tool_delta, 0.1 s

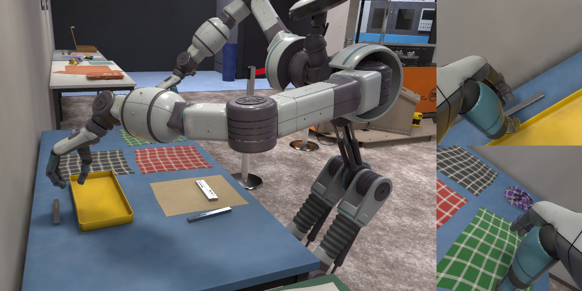R -243 443 1811, 0 100 0, -93 0 -37, 119, tips 21 -14 152, 30 130 154, 6 130 155. L -421 479 1023, -4 100 -1, 92 4 38, 30, tips 22 -32 153, 30 -83 155, 6 -83 155. Base. Camera 1433, 1 33 94, 100 -4 0

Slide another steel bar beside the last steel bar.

R500500500500500500500t500500500i500500500 L500480505501500500501t500500500i500500500m500500500
